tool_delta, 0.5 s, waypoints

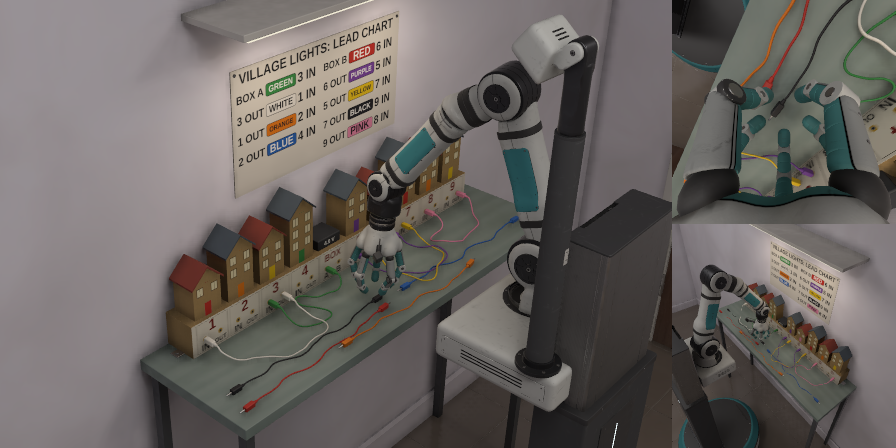R 106 1308 1976, -8 99 -8, -51 3 86, 51, tips 0 -33 146, 32 -11 147, 19 27 147, -20 27 147, -31 -10 147. Base. Camera 2229, 1 50 86, 100 -1 0

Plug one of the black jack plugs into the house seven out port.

R505500516501500501494t500504500i496502500m498496500r503496500l504501500
